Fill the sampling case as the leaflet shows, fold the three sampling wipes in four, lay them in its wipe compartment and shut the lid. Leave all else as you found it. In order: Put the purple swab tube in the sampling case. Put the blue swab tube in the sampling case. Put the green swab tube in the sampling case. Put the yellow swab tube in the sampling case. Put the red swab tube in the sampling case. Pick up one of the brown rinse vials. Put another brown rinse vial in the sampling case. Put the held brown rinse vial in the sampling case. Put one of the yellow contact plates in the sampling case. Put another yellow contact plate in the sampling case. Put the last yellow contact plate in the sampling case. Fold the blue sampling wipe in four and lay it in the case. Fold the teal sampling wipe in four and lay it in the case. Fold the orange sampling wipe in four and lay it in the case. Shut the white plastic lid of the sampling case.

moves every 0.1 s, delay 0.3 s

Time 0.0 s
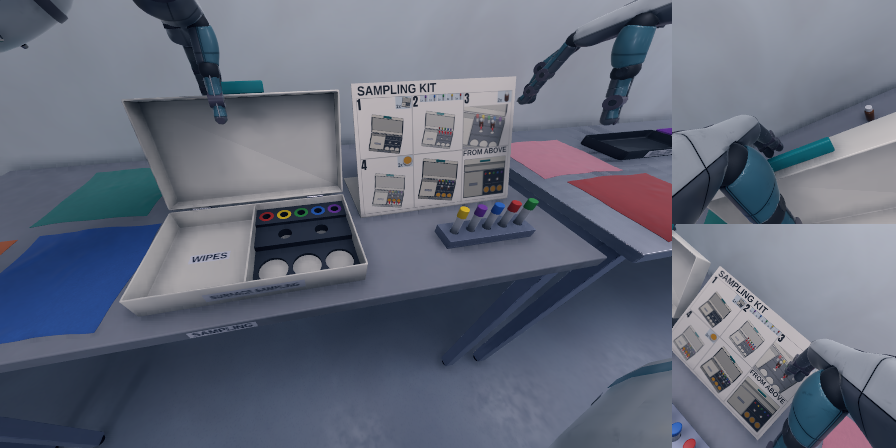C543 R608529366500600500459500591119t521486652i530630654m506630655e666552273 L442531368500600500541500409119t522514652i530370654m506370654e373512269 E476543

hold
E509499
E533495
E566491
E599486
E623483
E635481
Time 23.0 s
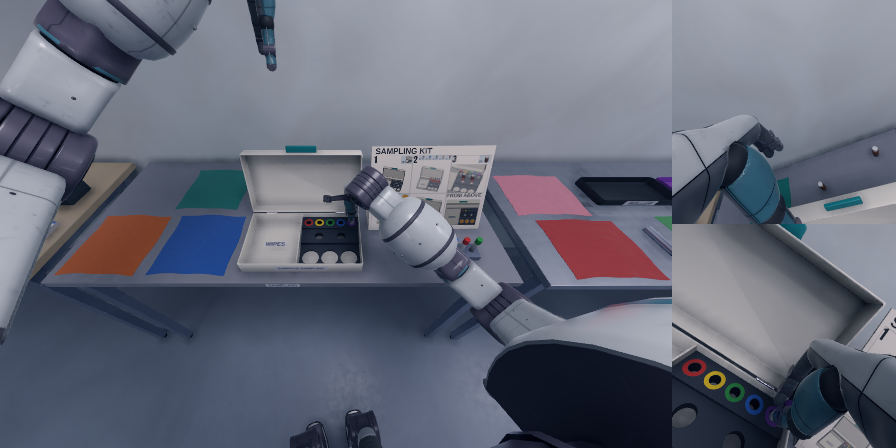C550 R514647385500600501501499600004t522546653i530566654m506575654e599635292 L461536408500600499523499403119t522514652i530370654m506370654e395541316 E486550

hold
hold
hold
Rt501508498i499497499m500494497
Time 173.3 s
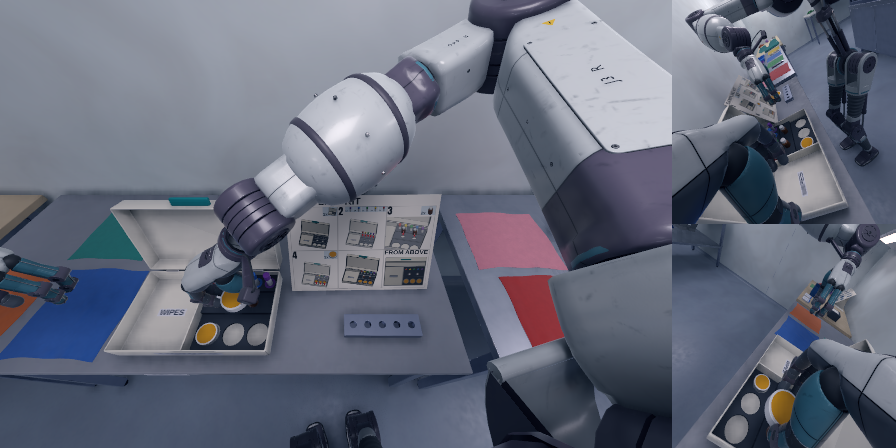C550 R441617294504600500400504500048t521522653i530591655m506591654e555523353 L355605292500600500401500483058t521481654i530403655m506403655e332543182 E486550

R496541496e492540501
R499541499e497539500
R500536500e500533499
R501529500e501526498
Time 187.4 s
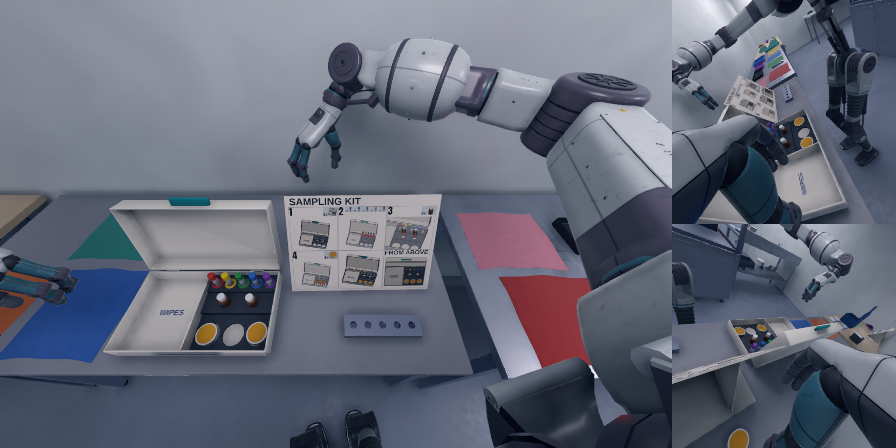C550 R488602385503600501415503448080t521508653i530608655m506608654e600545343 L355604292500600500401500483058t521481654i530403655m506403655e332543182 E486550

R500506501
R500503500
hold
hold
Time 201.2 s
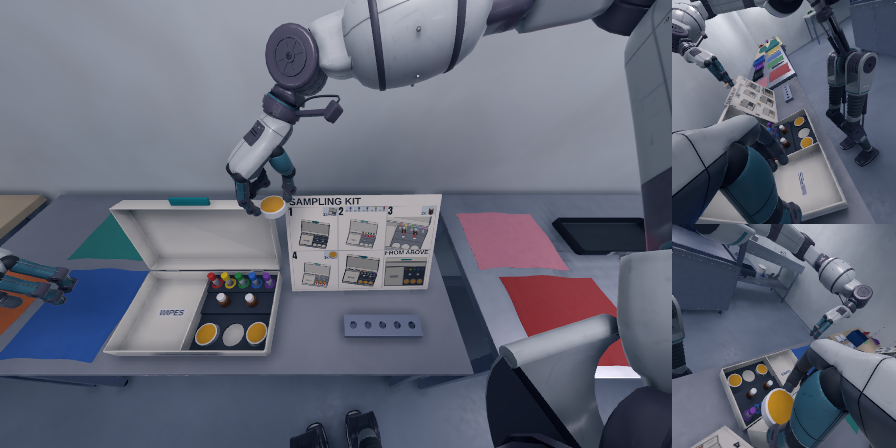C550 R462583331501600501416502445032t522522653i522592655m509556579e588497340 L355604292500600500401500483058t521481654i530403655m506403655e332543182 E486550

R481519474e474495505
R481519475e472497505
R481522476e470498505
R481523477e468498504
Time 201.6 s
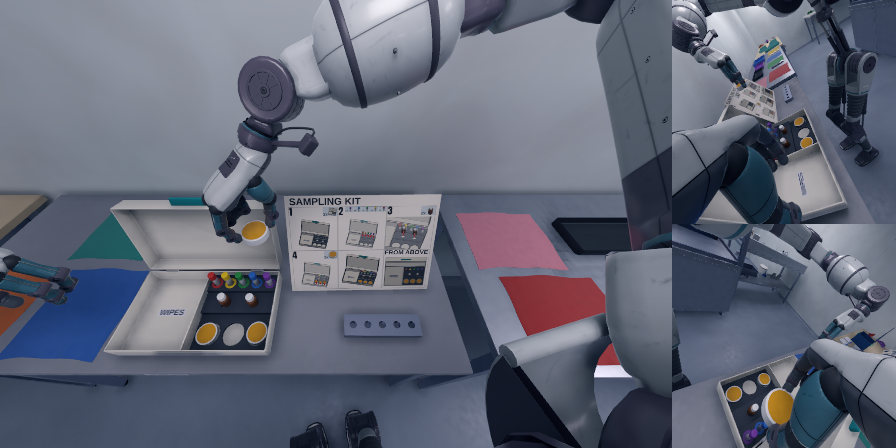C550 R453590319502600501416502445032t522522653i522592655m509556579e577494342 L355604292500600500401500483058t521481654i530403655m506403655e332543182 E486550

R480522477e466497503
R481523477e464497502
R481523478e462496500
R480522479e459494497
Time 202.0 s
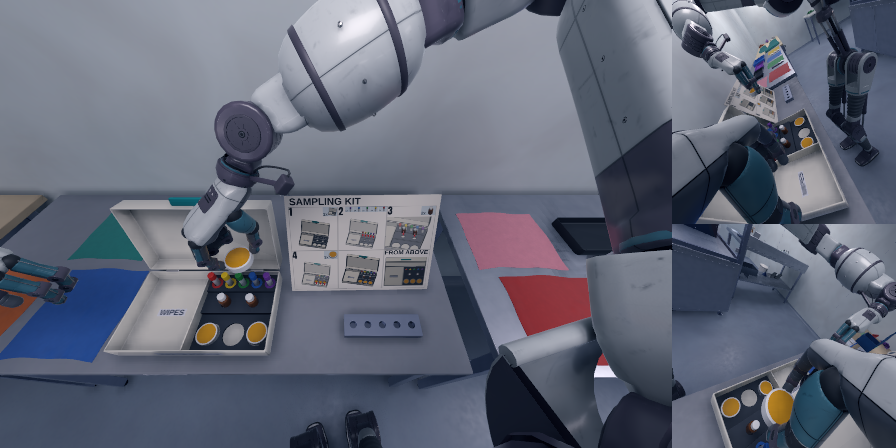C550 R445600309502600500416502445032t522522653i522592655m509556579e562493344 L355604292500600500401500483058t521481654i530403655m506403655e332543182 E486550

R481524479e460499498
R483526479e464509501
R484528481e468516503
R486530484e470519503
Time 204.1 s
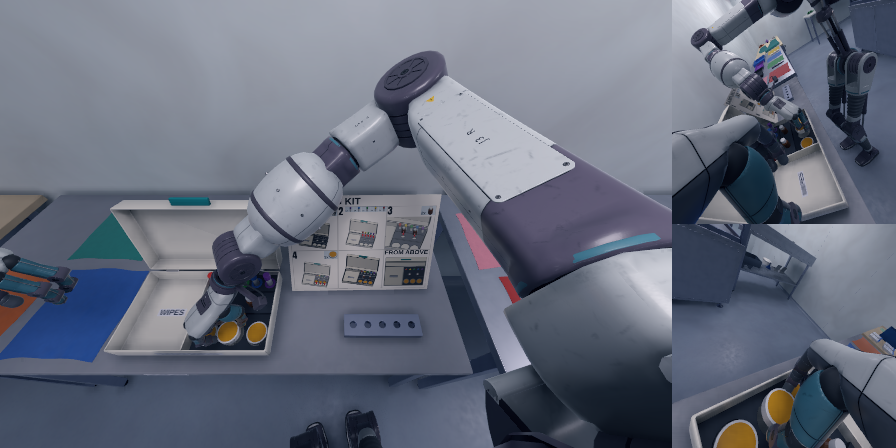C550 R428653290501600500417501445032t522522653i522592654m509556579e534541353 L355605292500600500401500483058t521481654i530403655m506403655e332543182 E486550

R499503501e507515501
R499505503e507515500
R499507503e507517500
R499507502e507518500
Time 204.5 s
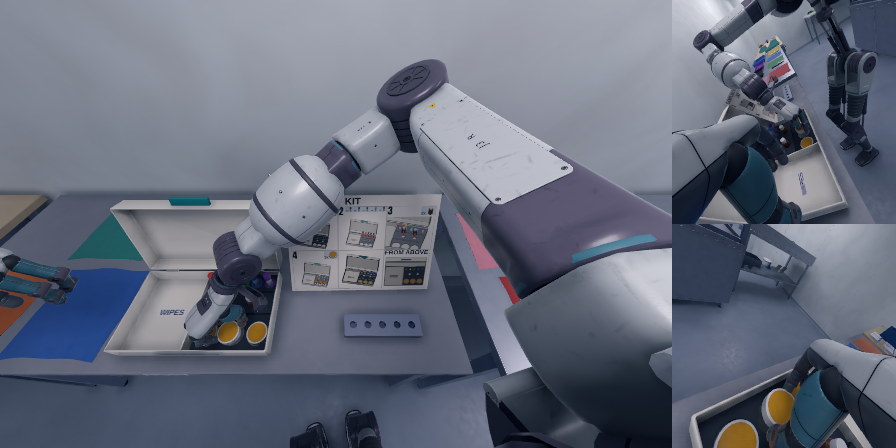C550 R427654290501600500417501445032t522522653i522592654m509556579e536545353 L355604292500600500401500483058t521481654i530403655m506403655e332543182 E486550

R499507501e506518500
R500506500e506516499
R500504500
R500503500
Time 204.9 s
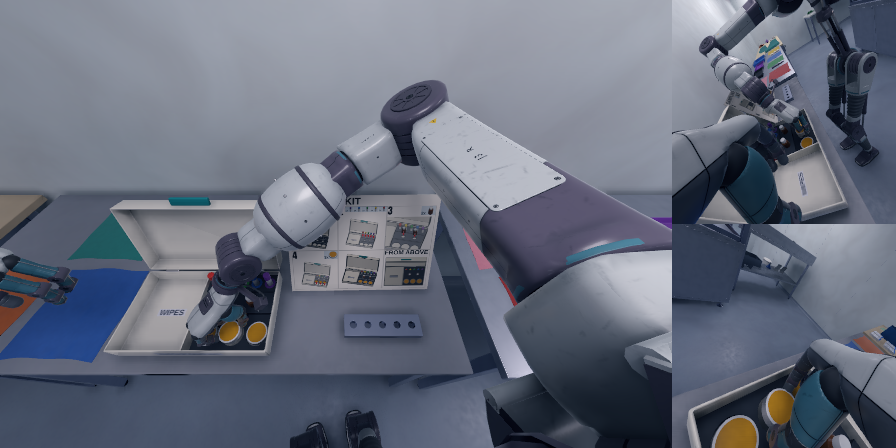C550 R427657291501600500417501445032t522522653i522592654m509556579e539553352 L355604292500600500401500483058t521481654i530403655m506403655e332543182 E486550

hold
hold
hold
R501500500
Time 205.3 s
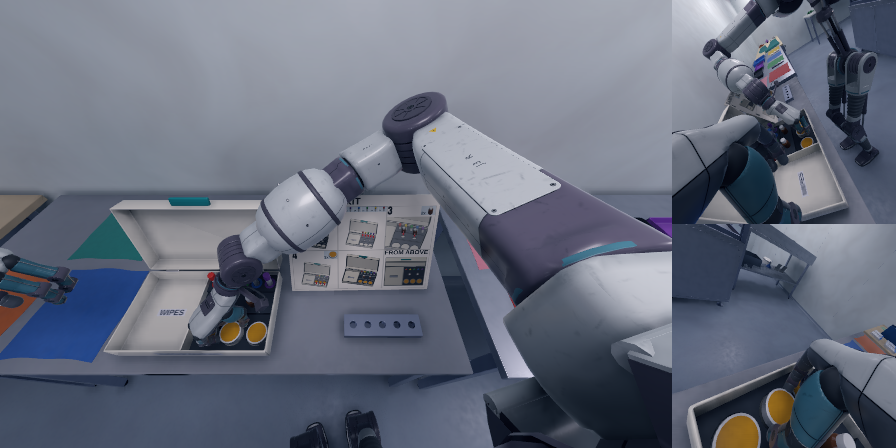C550 R427658291501600500417501445032t522522653i522592654m509556579e539556352 L355604292500600500401500483058t521481654i530403655m506403655e332543182 E486550

R501501499
hold
R500502500e505509499
R500502500e508515499
Re508515499
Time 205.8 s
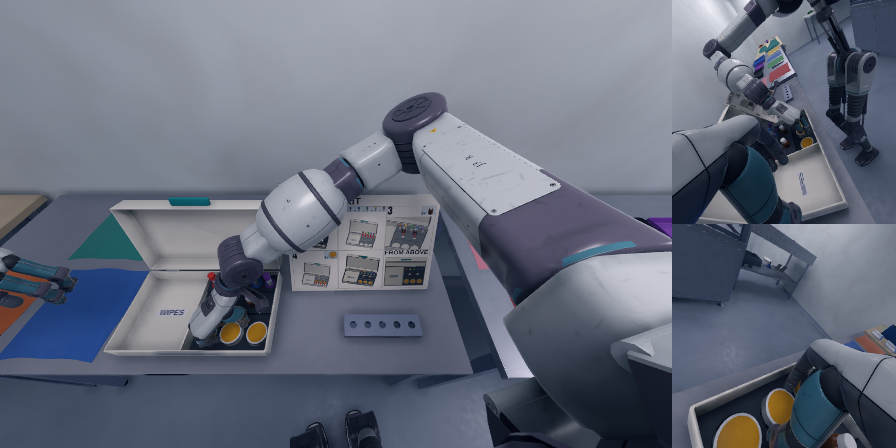C550 R427659291501600500417501445032t522522653i522592654m509556579e539556352 L355604292500600500401500483058t521481654i530403655m506403655e332543182 E486550

R500501500
R500502500
hold
R500502500
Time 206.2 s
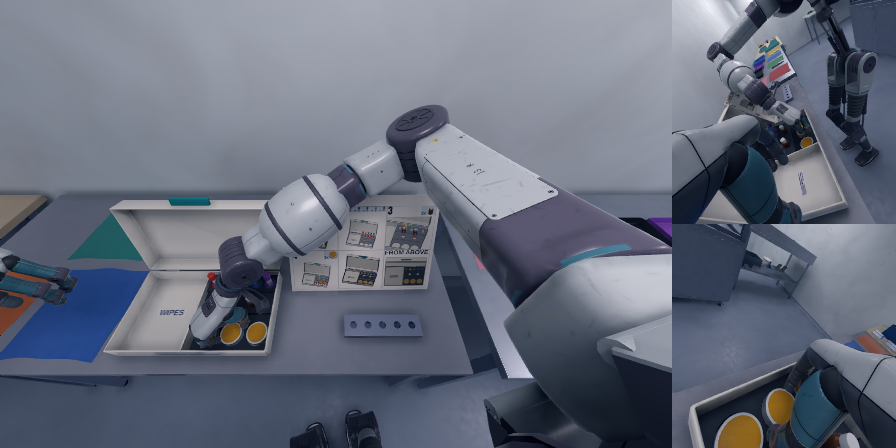C550 R428659291501600500417501445032t522522653i522592654m509556579e542561352 L355604292500600500401500483058t521481654i530403655m506403655e332543182 E486550

R500500500
hold
hold
hold
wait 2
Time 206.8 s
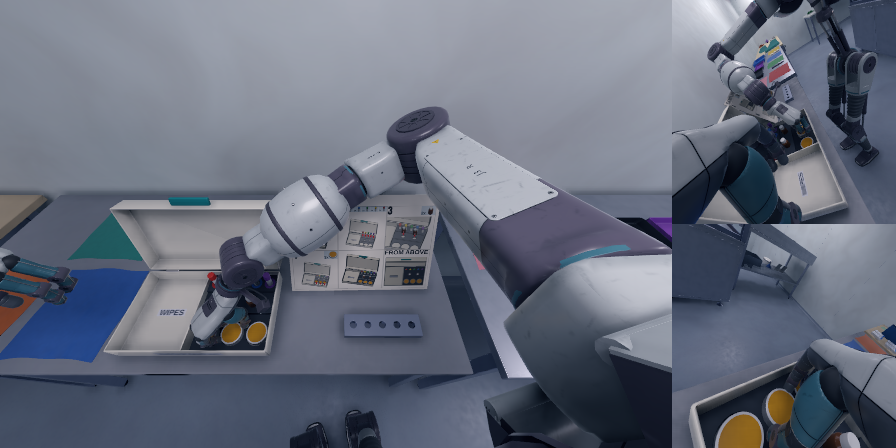C550 R428660291501600500417501445032t522522653i522592654m509556579e542562352 L355604292500600500401500483058t521481654i530403655m506403655e332543182 E486550

Rt500506499i501494499
Rt500499500i500499500
Ri500501500
hold
Rt501500500i500502500
Rt500499500
Rt500498500i500504500
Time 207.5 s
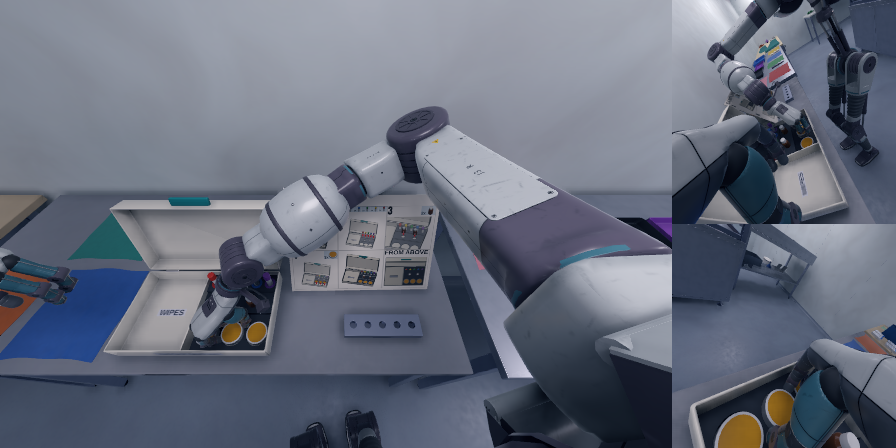C550 R428659291501600500417501445034t522520653i522593654m509556579e542561352 L355604292500600500401500483058t521481654i530403655m506403655e332543182 E486550

Rt500497500
Rt500499500i500504500
hold
hold
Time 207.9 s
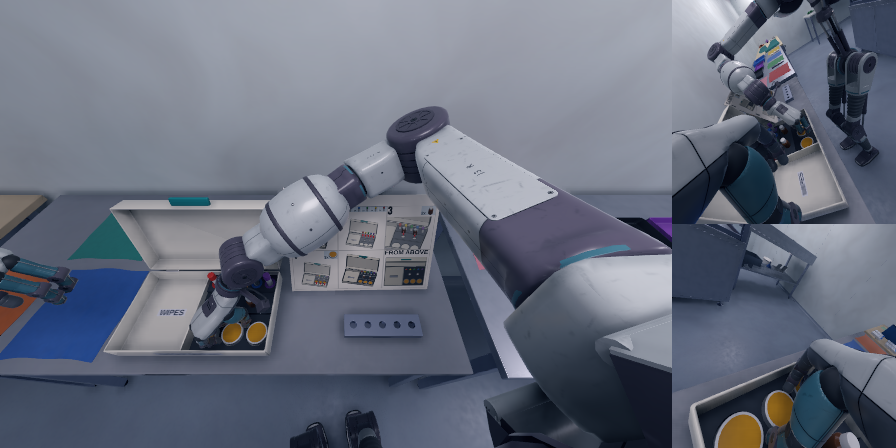C550 R428659291501600500417501445037t522518653i522596654m509556579e542561352 L355604292500600500401500483058t521481654i530403655m506403655e332543182 E486550

Ri499500500
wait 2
R500497500
R500492500i500499500
R500484500m500499505
R500477500t499501500i501500500m500498509
R501470500500501500500m500498509
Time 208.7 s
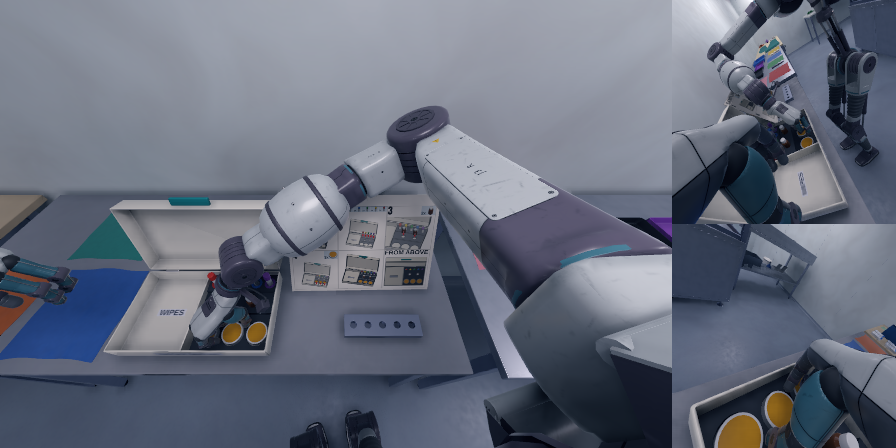C550 R428658291501600500417501445038t522518653i521597654m509556579e542560352 L355604292500600500401500483058t521481654i530403655m506403655e332543182 E486550

R503466500500503500500i500501500m500500508e508477503
R509466500500507500500m500501505e515477503
R516468500500511500500m500501504
R520473500500514500500
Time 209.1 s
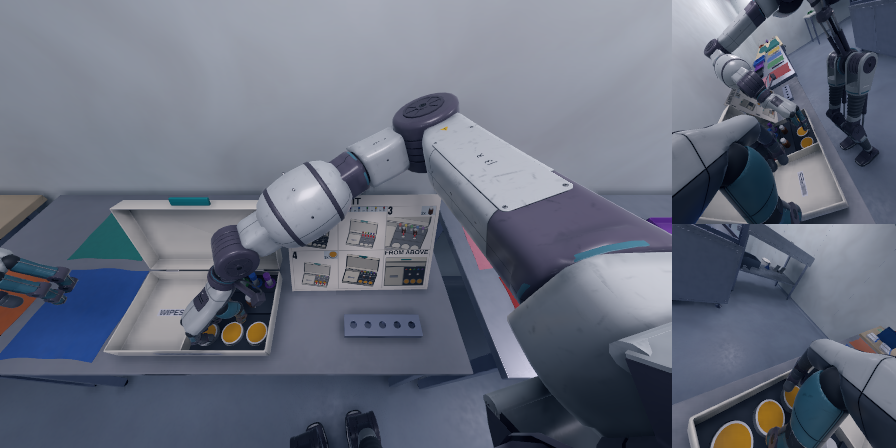C550 R428646291501600500416501446037t521518653i522597654m509554589e545553353 L355605292500600500401500483058t521481654i530403655m506403655e332543182 E486550

R521475501500515501500
R522477500500516501500
R522477500500516500500
R522477500500516500500
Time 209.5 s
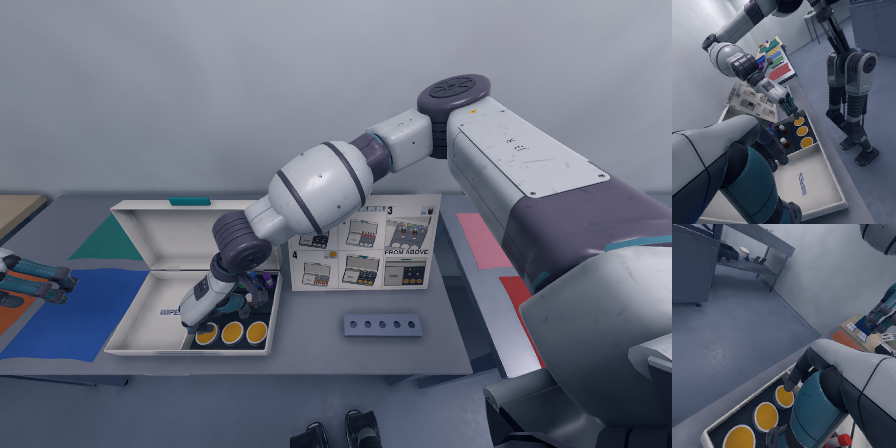C550 R436633291500600500407500464037t521518653i521597654m509555592e557548354 L355605292500600500401500483058t521481654i530403655m506403655e332543182 E486550

R521477500500515500500
R519480500500513500500e520496498
R515484501501511500500e514494498
R510489500501508500500
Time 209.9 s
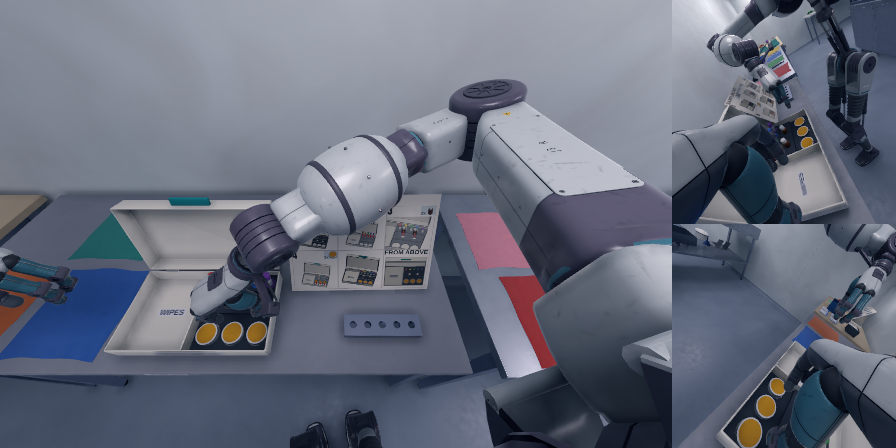C550 R446623291499600500401499488037t521518653i521597654m509555592e570550352 L355605292500600500401500483058t521481654i530403655m506403655e332543182 E486550

R506493500500505499500
R503498500
hold
hold
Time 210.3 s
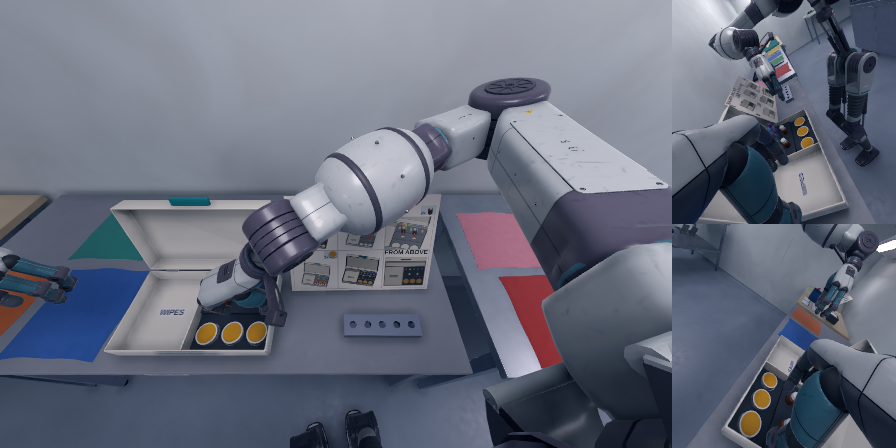C550 R451618291499600500400499501037t521518653i521597654m509555592e575548352 L355605292500600500401500483058t521481654i530403655m506403655e332543182 E486550

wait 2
Rt500497500i501505501m500500505
Rt500487502i503516502m499504525
Rt500477501i505524501m497530551
Rt501476500i506523499m497558554
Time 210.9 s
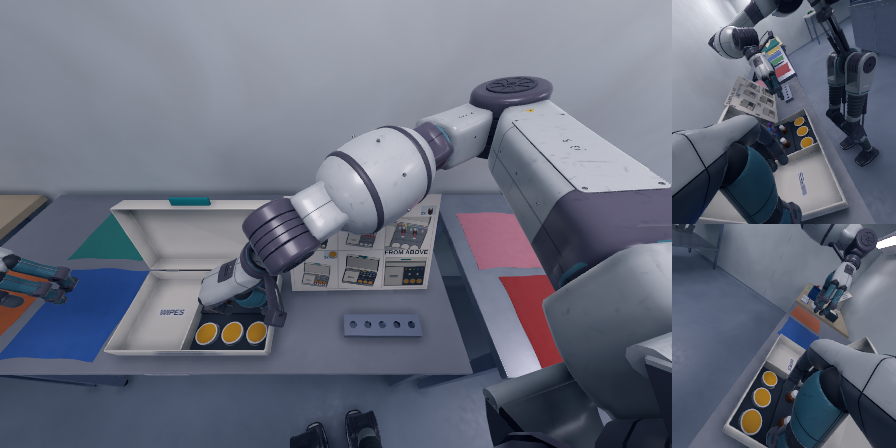C550 R451617291500600500400500501038t521518653i521598655m509555593e575548351 L355605292500600500401500483058t521481654i530403655m506403655e332543182 E486550

Rt500480497i506516498m498569536
Ri504509498m500549512
Rm501525501
hold
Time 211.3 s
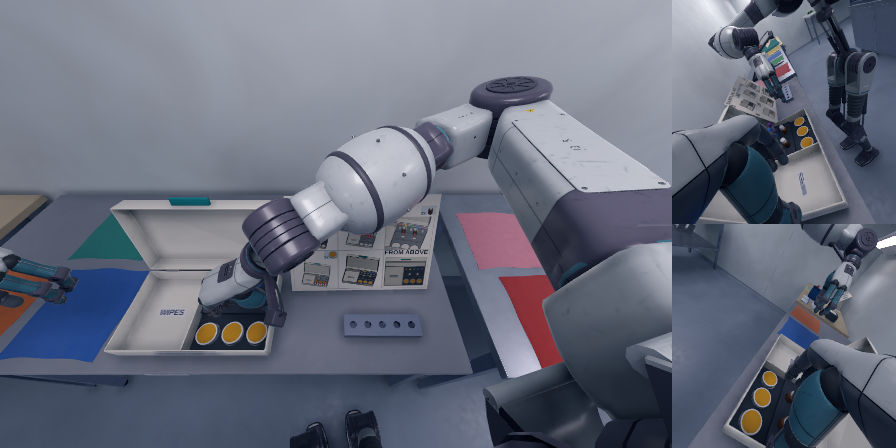C550 R451617291500600500400500501103t522492654i528625655m505605654e575548351 L355605292500600500401500483058t521481654i530403655m506403655e332543182 E486550

Rm500503500
hold
B500502500
B500504499
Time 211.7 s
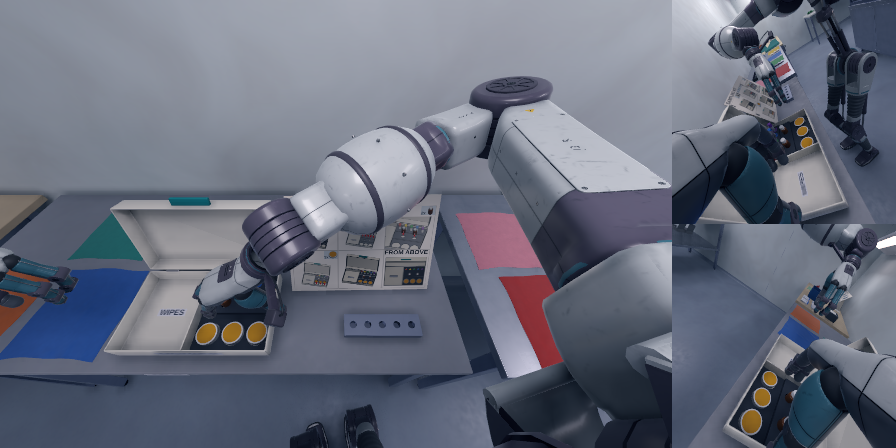C550 R451617291500600500400500501119t521487652i530630653m506630655e575548351 L355605292500600500401500483058t521481654i530403655m506403655e332543182 E486550

B499506499
B499508499
B499509499
B500511498
B499512498
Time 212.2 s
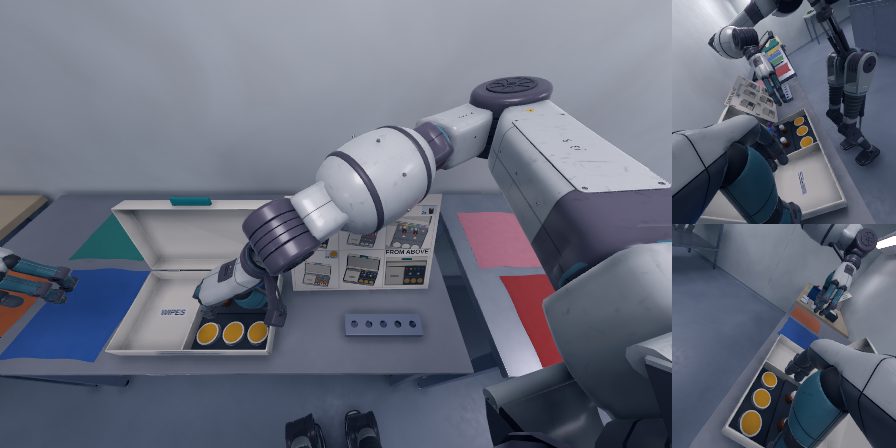C550 R451617291500600500400500501119t521487652i530630653m506630655e574548351 L355605292500600500401500483058t521481654i530403655m506403655e331543182 E486550

B499513498
B499515498
B499517497
B499518497
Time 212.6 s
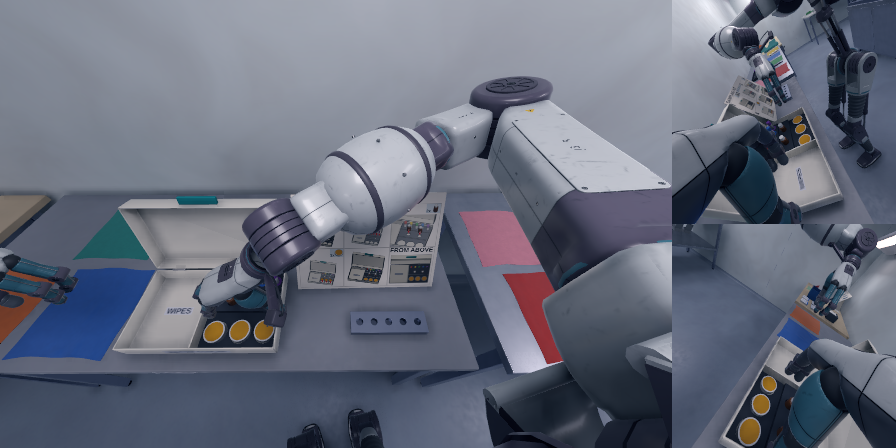C550 R451617291500600500400500501119t521487652i530630653m506630655e574548351 L355605292500600500401500483058t521481654i530403655m506403655e331543182 E486550

B498520497
B498521497
B498523496
B499524496
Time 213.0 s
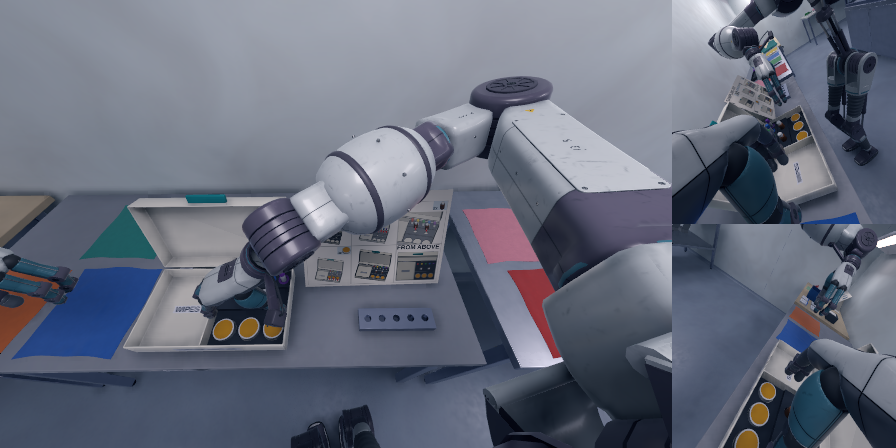C550 R451617291500600500400500501119t521487652i530630653m506630655e574548351 L355605292500600500401500483058t521481654i530403655m506403655e331543182 E486550

B498525496
B498526496
B498528496
B498529496
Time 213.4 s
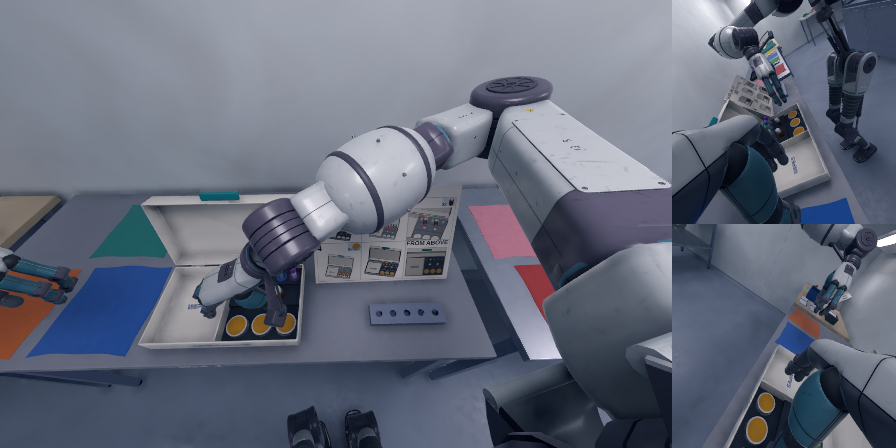C550 R451617291500600500400500501119t521487652i530630653m506630655e574548351 L355604292500600500401500483058t521481654i530403655m506403655e331543182 E486550

B498530495
B498531495
B498532495
B497533495
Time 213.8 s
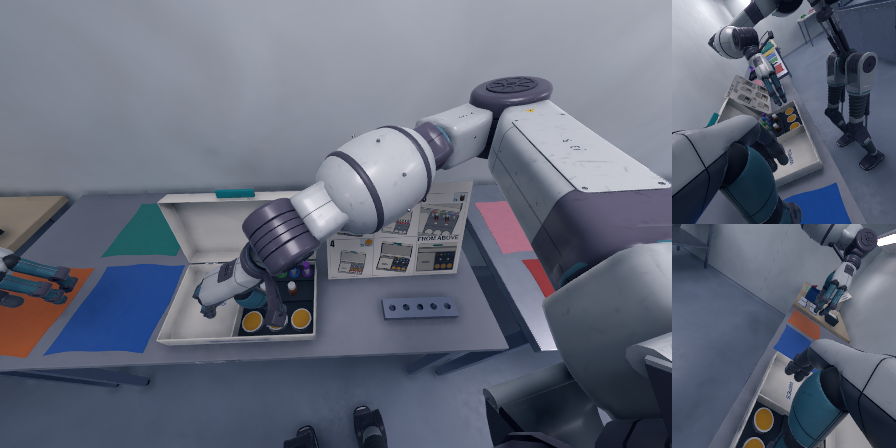C550 R451617291500600500400500501119t521487652i530630653m506630655e573548351 L355605292500600500401500483058t521481654i530403655m506403655e330543182 E486550

B497534495
B498535494
B498536494
B497537494
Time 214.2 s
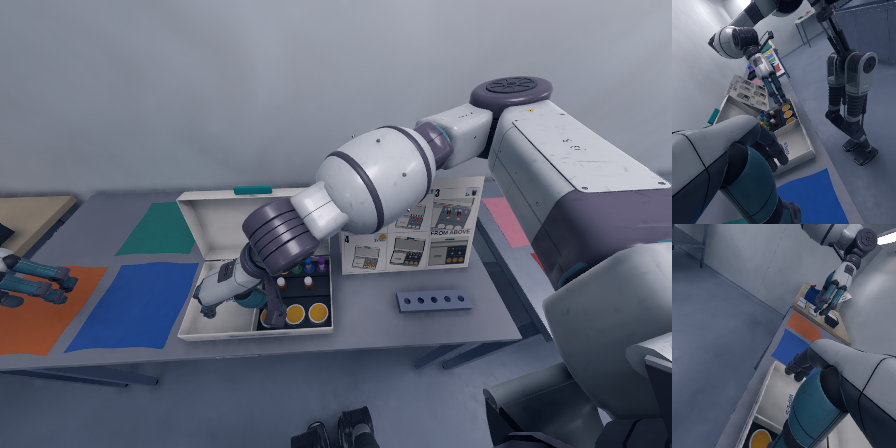C550 R451617291500600500400500501119t521487652i530630653m506630655e573548351 L355605292500600500401500483058t521481654i530403655m506403655e330543182 E486550

B497537494
B497538494
B497539494
B497539494
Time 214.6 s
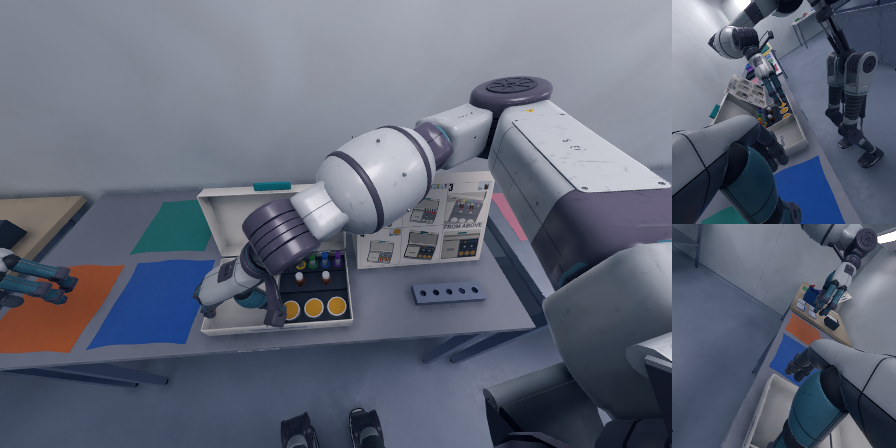C550 R451617291500600500400500501119t521487652i530630653m506630655e573548350 L355605292500600500401500483058t521481654i530403655m506403655e330543182 E486550

B497539494
R500500500 B498540494
B498541494
B497541494
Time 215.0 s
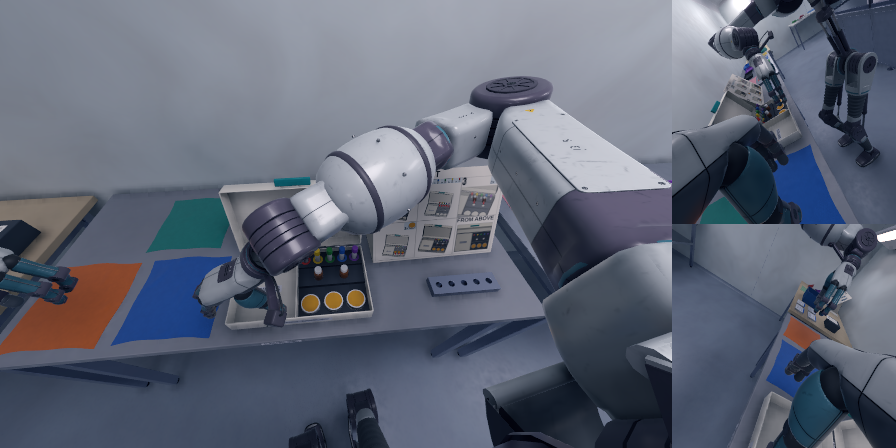C550 R451617291500600500400500501119t521487652i530630653m506630655e573548351 L355605292500600500401500483058t521481654i530403655m506403655e330543182 E486550

B497540494
B497540494
B497541493
B497541493
